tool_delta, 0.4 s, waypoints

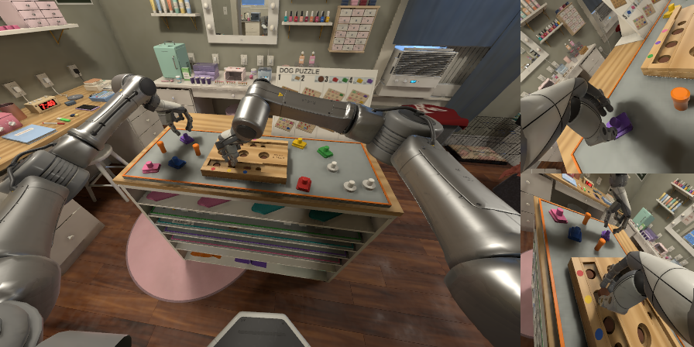R -101 396 468, -2 100 4, -58 -4 82, 15, tips 16 36 134, 26 67 135, 7 67 135, -11 46 60. L -336 397 672, 2 100 3, -64 4 -76, 31, tips 15 -27 134, 26 -74 135, 6 -74 135, -11 -43 72. Camera 1324, 0 70 71, 100 0 0

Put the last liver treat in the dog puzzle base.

R500500500500500500503t500498499i500501500m500501500r500500500 L500500500t500500500i500500500m500499500r500500500
